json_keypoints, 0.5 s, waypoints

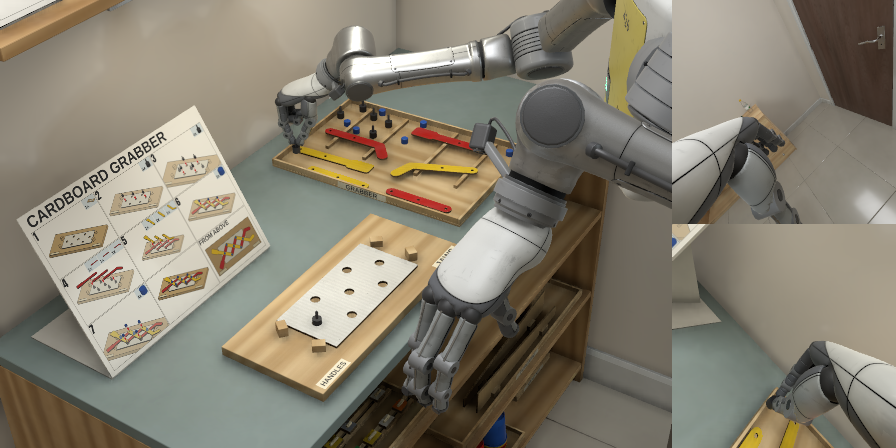R 642 -543 81, 7 -2 -100, 97 -22 7, 0, tips 17 43 134, 18 59 135, 7 47 75, -11 44 67. L 325 506 480, 0 0 -100, -64 -76 1, 104, tips 9 10 133, 25 -112 135, 6 -113 135, -11 -113 131. Base. Camera 345 1254 1159, 10 -81 -58, -99 -10 -4
{"right": {"points": [634.5, -540.4, 201.1, 632.7, -540.3, 80.7, 652.1, -544.8, 82.0], "thumb": [17.3, 42.9, 133.8], "index": [18.3, 58.6, 135.4], "middle": [7.1, 47.1, 75.0], "ring": [-11.1, 43.8, 67.2]}, "left": {"points": [325.6, 506.8, 599.9, 285.5, 458.9, 480.3, 365.3, 553.5, 479.6], "thumb": [8.8, 9.9, 133.1], "index": [24.9, -112.5, 134.8], "middle": [6.5, -112.6, 135.3], "ring": [-11.4, -113.1, 131.3]}, "base": [0.0, 0.0, 0.000]}

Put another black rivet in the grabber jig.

{"right": {"points": [596.5, -435.1, 223.0, 594.5, -434.8, 102.6, 614.7, -433.3, 104.0], "thumb": [18.3, 52.8, 130.0], "index": [19.3, 48.6, 131.4], "middle": [7.1, 47.1, 71.1], "ring": [-11.1, 44.8, 63.2]}, "left": {"points": [324.6, 506.8, 599.8, 284.9, 459.3, 479.8, 364.9, 553.6, 479.8]}, "base": [-0.3, -0.1, 0.000]}
